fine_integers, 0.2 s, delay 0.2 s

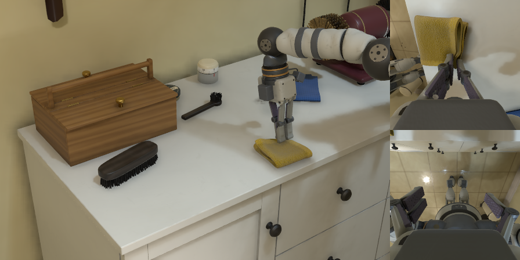R 280 26 271, 0 0 -100, 0 -100 0, 120. L 527 312 30, -23 -1 -97, 97 2 -23, 7. Camera -424 1227 814, 71 -49 -51, -57 -82 -1
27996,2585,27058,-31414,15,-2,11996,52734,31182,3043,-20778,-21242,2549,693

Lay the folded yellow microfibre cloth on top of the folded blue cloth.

28006,2585,27060,-31415,15,-2,11999,52543,31207,3660,-20846,-21333,2289,25
